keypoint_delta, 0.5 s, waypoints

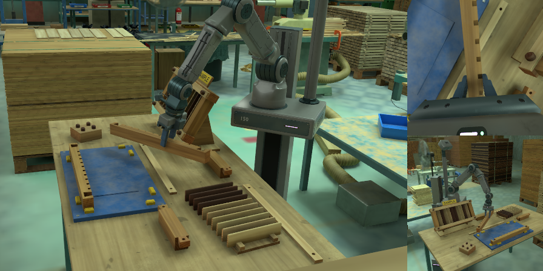R -109 643 1633, -20 97 15, 58 0 82, 32. Base. Camera 754, 1 35 94, 100 -4 0

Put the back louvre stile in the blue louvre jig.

R488472471518501489458501444 B500500500
